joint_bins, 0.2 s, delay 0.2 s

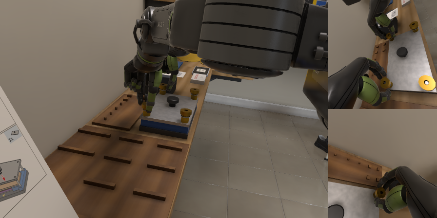R joints 100 38 -102 117 58 -88 102, 484 -147 72, -1 0 -100, 93 -36 0, 23, tips 15 26 125, 24 63 125, 6 64 126, -10 41 66, -21 39 59. L joints 97 37 -100 102 92 -46 4, 487 38 74, 0 0 -100, -47 88 0, 35, tips 15 -22 124, 24 -72 126, 6 -72 125, -10 -40 66, -21 -40 59. Torso joints 336. Base. Camera 330 717 327, 15 -92 -35, -98 -20 10

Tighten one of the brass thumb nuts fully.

128 128 128 128 128 128 128 11 130 141 124 127 121 126 128 121 125 128 128 126 128 128 126 128 128 128 128 128 128 128 94 128 128 128 128 128 128 128 128 128 128 128 128 128 128 128 128 128 128 128
